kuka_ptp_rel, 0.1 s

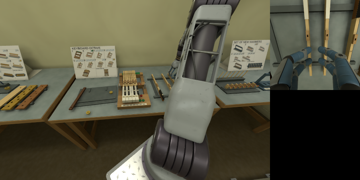R joints 56 41 86 0 54 -118, 638 -523 95, -1 1 -100, 48 88 1, 16, tips 18 -16 146, 18 16 146, -18 17 146, -18 -16 146. Torso joints 385. Base. Head -35 43. Camera 289 142 542, 60 -42 -68, -58 -82 0

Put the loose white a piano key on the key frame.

PTP_REL {A1 0.49, A2 1.41, A3 -1.17, A4 0.00, A5 -0.23, A6 -0.49}
GRIP(15.5)
